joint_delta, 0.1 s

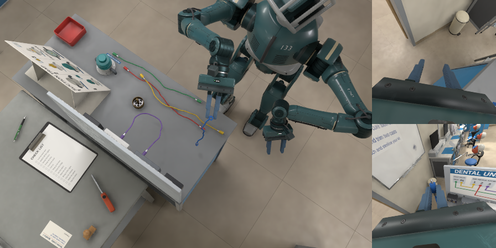R joints 117 14 -65 67 -109 70 29, 606 5 1447, 81 42 -41, 47 -88 1, 13. L joints 114 51 -112 127 -114 96 117, 446 267 1060, 45 42 -79, 67 -74 -1, 47. Torso joints 426. Base. Camera 935 126 2431, -25 -16 -95, -59 81 2

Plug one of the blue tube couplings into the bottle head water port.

R500501500500500500500488 L500499500500500500500500 B500500500
